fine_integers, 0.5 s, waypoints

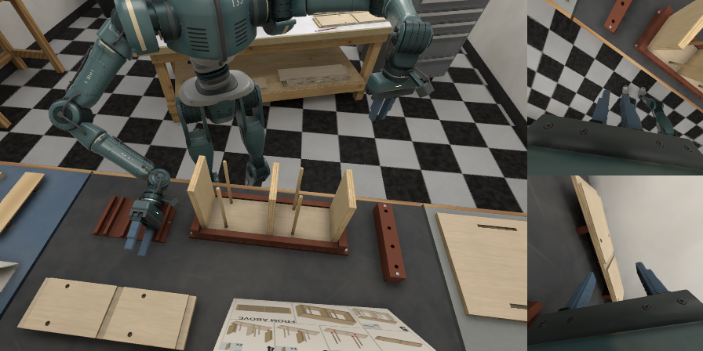R 534 -391 98, 87 -46 -17, 15 -8 99, 72. L 500 330 321, 0 0 -100, -14 -99 0, 20. Base. Camera 918 -180 803, -56 23 -80, 37 93 1
53382,-39111,9798,15514,9291,7869,7181,49976,33019,32050,-31321,2185,-31,1988,0,0,0

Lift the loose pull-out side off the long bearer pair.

62959,-43803,6305,15509,9294,7863,7181,49967,33015,32063,-31326,2184,-29,1988,3,10,-1
